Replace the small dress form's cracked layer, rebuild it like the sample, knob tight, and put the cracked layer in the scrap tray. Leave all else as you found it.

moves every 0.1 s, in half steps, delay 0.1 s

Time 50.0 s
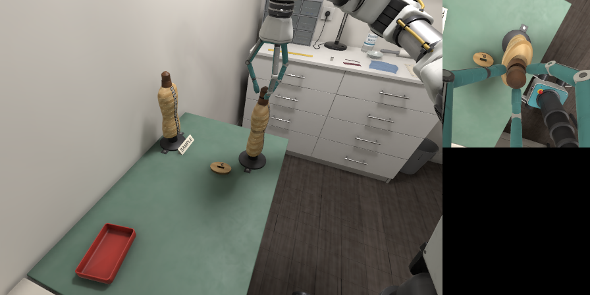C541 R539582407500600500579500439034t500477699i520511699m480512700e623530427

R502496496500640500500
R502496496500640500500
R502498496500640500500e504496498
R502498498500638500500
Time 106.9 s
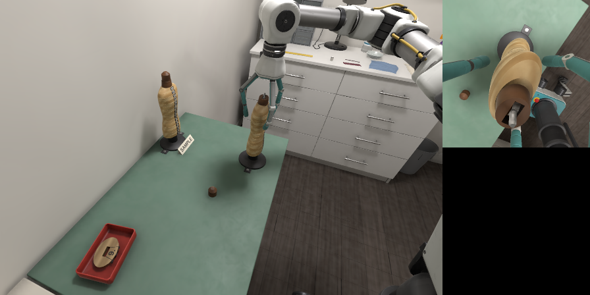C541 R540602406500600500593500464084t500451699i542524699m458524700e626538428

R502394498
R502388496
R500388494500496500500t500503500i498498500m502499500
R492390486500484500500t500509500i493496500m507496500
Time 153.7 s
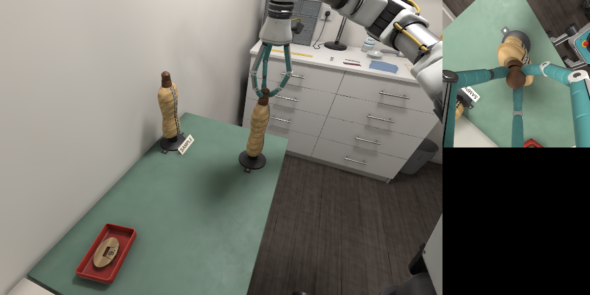C541 R539582407500600500504500400021t500483698i515505699m487511699e622533428

R500496496500518502500
R500496496500516500500
R500494496500514500500i467494487m519471487
R498494496500514500500
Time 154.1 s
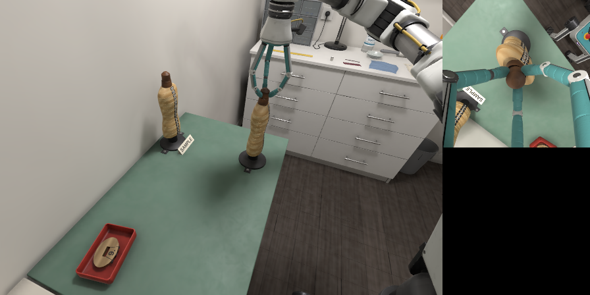C541 R539583407500600500495500400021t500483698i515506699m486510699e622533428

R500494496500514500500
R500494496502514500500t501522492i467496487m519470487
R500496496502514500500
R498496498500514502500t501522492i467497487m518468486
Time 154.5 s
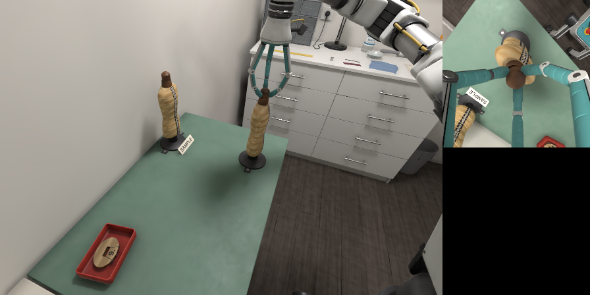C541 R539582407500600500488500401021t500483698i515505699m487511699e622533428

R500496498500514502500
R500494498500514502500
R498494494500512500500t501521493i465496487m522492492
Rt501517494i468491487m519509497
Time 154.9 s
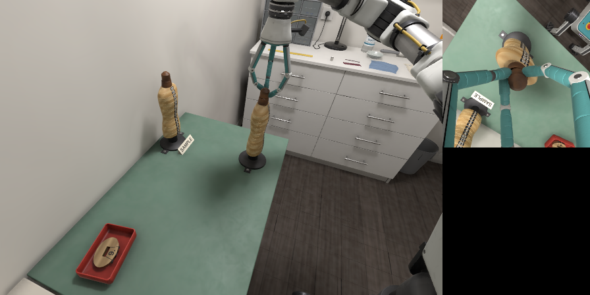C541 R540583408500600500481500402017t500487697i512509698m492485691e622534428

Rt500516494i472490488
R488494490500502502500i476483488
Ri477484489m517508496
Rt500514495m516509497
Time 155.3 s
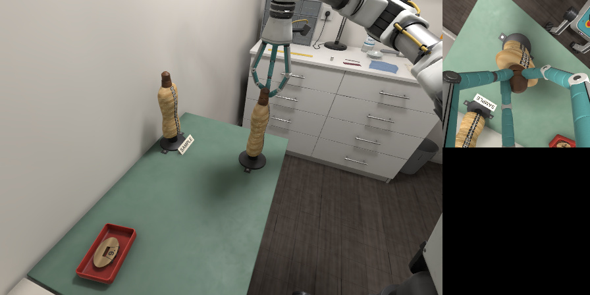C541 R541583408501600500478500403015t500489697i512508698m493486693e622533428

Rt500513495i477486490m515509497
Rt500507498i488493496m506502499
Rt500501500i499500500m501500500
Rt500500499i500501500m499501500
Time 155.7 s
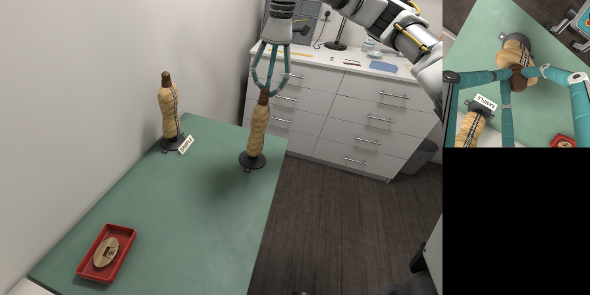C541 R540582407500600500477500403018t500486698i514507699m492485692e622533428

Rt500501499i500502499m499502500
Rt500502499i499502499m498503501
Rt500502499i498502499m499503501
Rt500496500i501504500m489513504
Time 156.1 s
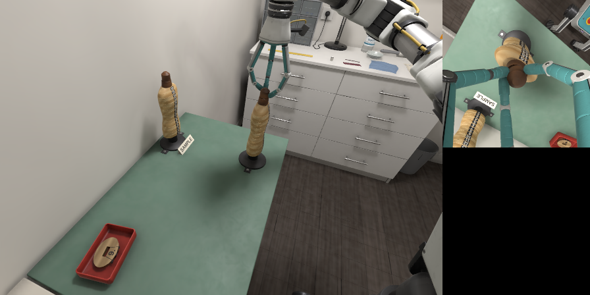C541 R539582407500600500477500403025t500482698i518509699m489486693e621533428

Rt500494501i502504500m486521506
Rt500493501i503503500m485523506
Rt500496501i502500500m496518504
R504498498t500500501m502507501
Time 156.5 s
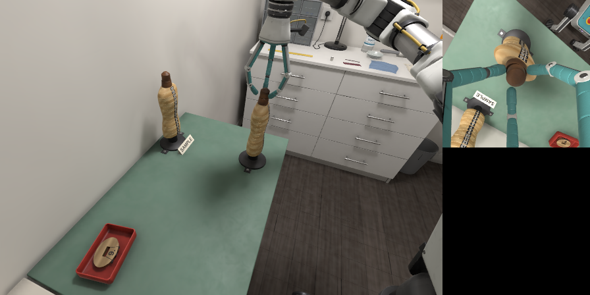C541 R539582406500600500478500402038t500475699i520513699m475510699e622533428

Rm505502500
R502498498500494500500
R502498496500482500500
R502498496500478500500t500506499i496497500m504498500
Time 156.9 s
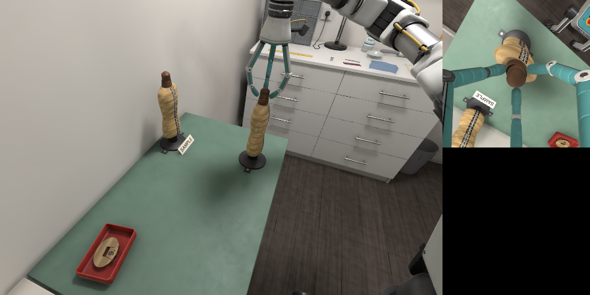C541 R539582407500600500481500402035t500476700i521512699m479512699e622533428

Ri492495500
Rt500506500i496498500m504498500
Rt500499500i496498500m504497500
Rt500499500i501500500m504497500
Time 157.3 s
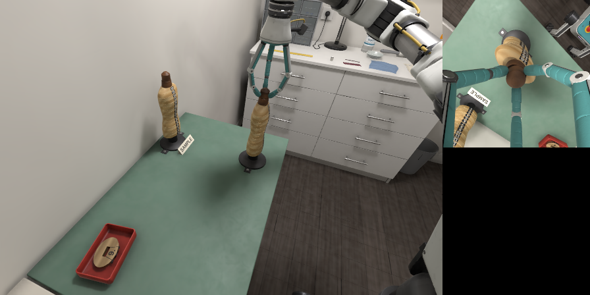C541 R539582406500600500488500401026t500480700i517510700m484509700e622534428

Rt500501500i499499500m500499500
Rt500511497i489494496m510494496
Rt500517494i480489492m518490492
R502498498500502500500t500515495i482490493m517491493
R500496496500506500500t500515495i480488492m519489492
R500496496502510500500
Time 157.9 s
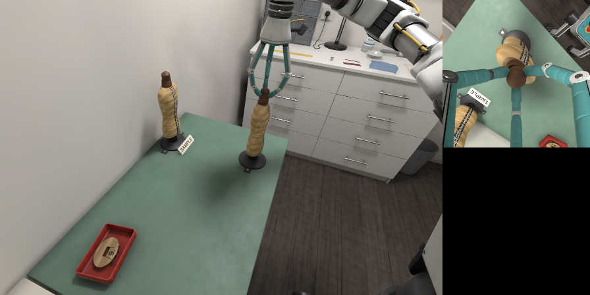C541 R539582407500600500487500401022t500483699i516509699m485509699e622534428

R500496496502514500500i480489492
R502496496500516500500i479490492m518489493e506494498
R502496496500518500500
R502496496500518500500t500517495i476489491m520487492
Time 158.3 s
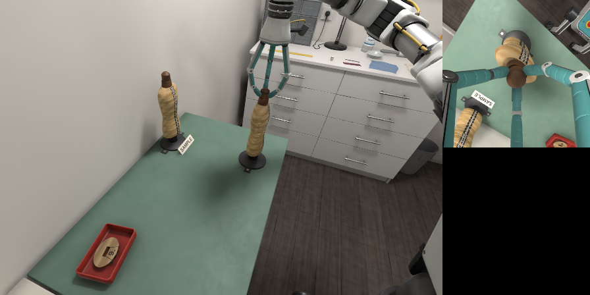C541 R539582407500600500479500402022t500483699i516508699m486509699e622533428

R502496496500518500500t500519493i473487489m522485490
R502496496500516500500t500521492i470486487m524483488
R502496496500514500500m523483489
R502496496500514500500
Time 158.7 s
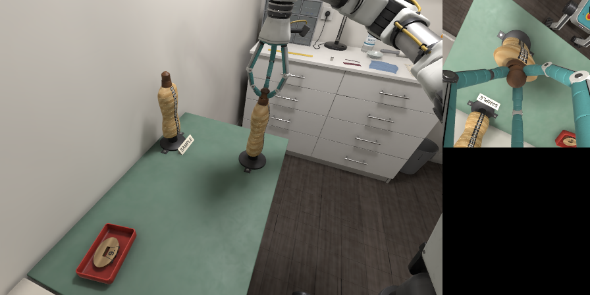C541 R539582407500600500470500405021t500483698i516508699m488510698e622532428

R502496496500514500500m522482489
R504496496500514500500
R504496496502512500500i470488488m521481490
R504496496502512500500
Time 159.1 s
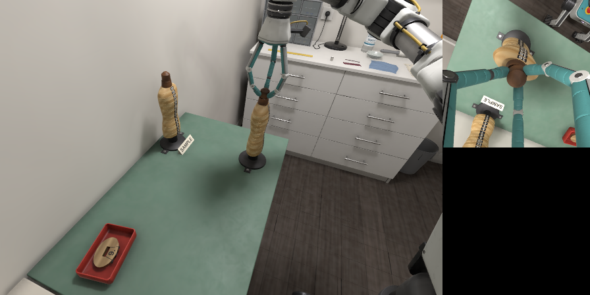C541 R539582407500600500463500407021t500483698i517508699m489510698e622532428

R504496494500512500500m520479490
R504496496500514500500i469489487m519479489
R504496496500514500500
R504496496500512500500
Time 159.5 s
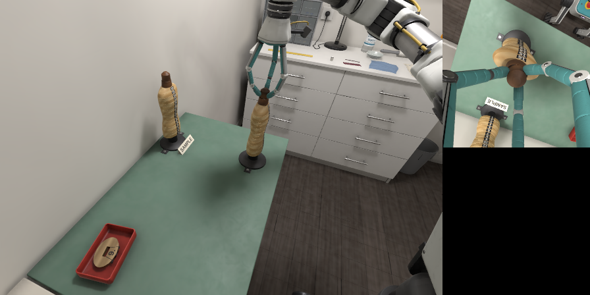C541 R539582407500600500457500410021t500483698i517507699m489511698e622532428

Ri468490487m518477489
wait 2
Rt500516495i476492492m513482493
Rt500506499i491498498m504494498
Rt500499500i501500500m499500500
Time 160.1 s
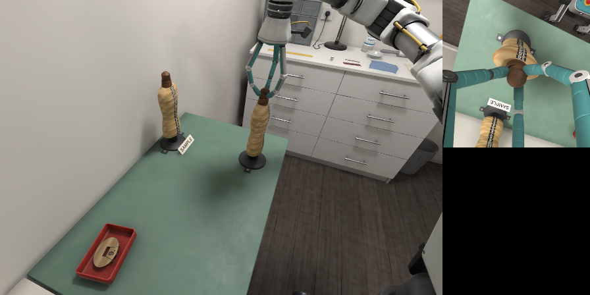C541 R539582407500600500455500411022t500482699i517508699m489511699e622532428

Rt500499500i501501500m499501500
R502496496t500499500i502501500m499500500
Rt500498500i502501500m499500500
Rt500495500i504503500m495502500
Rt500494500m492501500
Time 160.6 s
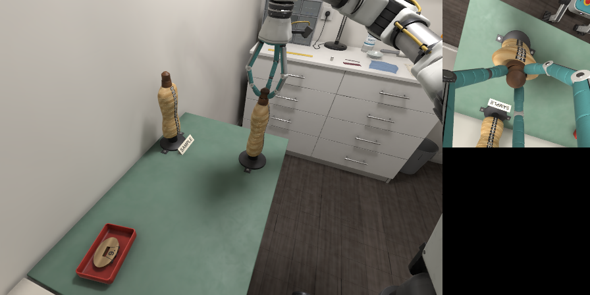C541 R539582407500600500454500411029t500478699i520509700m485513699e622532428

Rt500497500i502503500m493500500
hold
R500496496t500498500i503503500m496501500
R502482496t500492500i508505500m492504500
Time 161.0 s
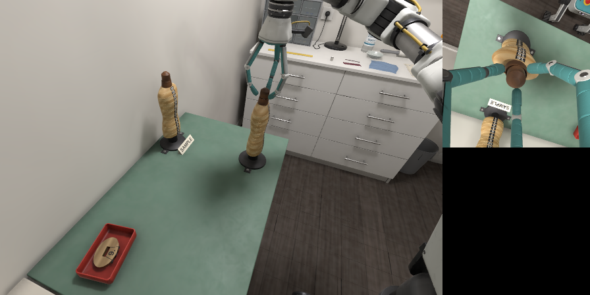C541 R539582407500600500454500411038t500475699i522512700m478513699e622532428

R500464496t500486500i512507500m488506500
R500442496t500486500i512507500m488507500
R494430492
R476432478
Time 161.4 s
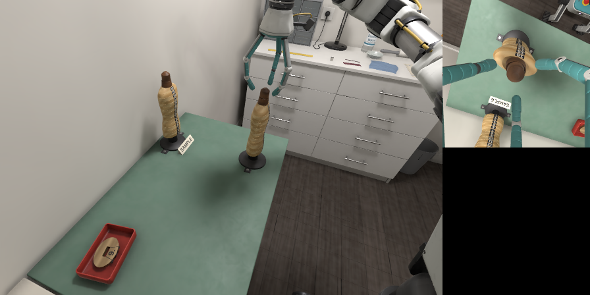C541 R539575406500600500454500411069t500459699i535520700m465521699e620530427

R455442461
R433454449
R423462440
R423468438
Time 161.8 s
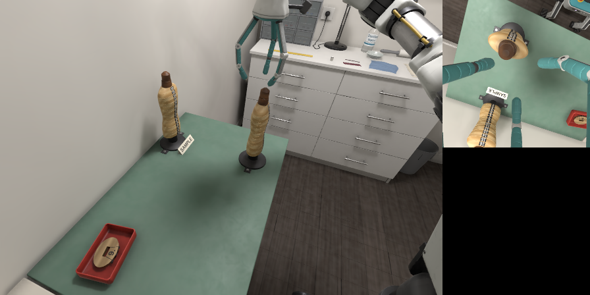C541 R529567400500600500454500411071t500458699i536521700m464521699e609522425

R427470441e430452477
R441474451e444462479
R455480461
R474488476
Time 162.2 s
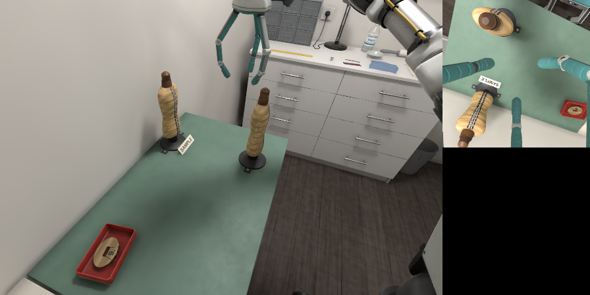C541 R519563391501600500454500411071t500458699i536521700m464521699e598514421

hold
hold
hold
hold
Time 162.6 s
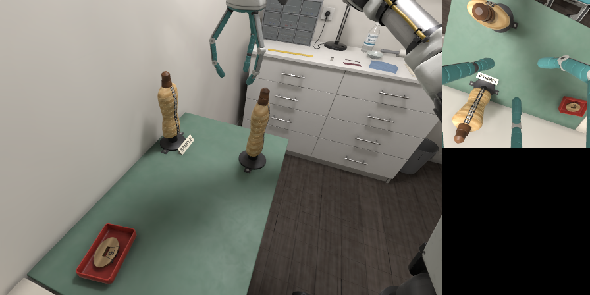C541 R517562390500600500454500411071t500458699i536521700m464521699e597514421

hold
hold
hold
hold
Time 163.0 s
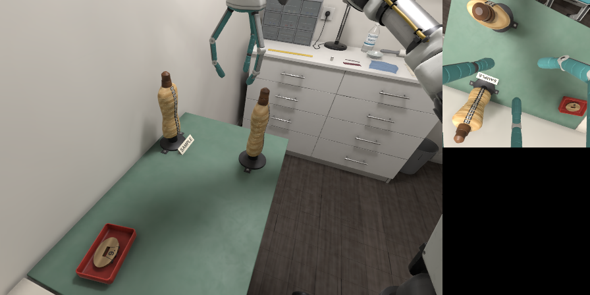C541 R517562390500600500454500411071t500458699i536521700m464521699e597514421

hold
hold
hold
hold
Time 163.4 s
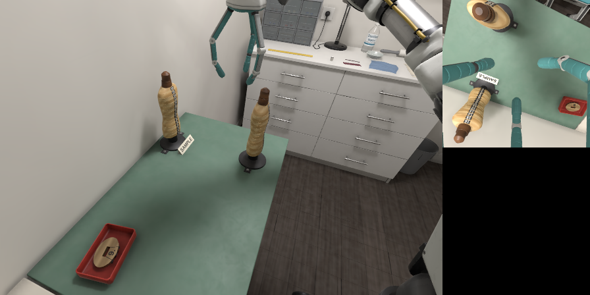C541 R517562390500600500454500411071t500458699i536521700m464521699e597514421

done
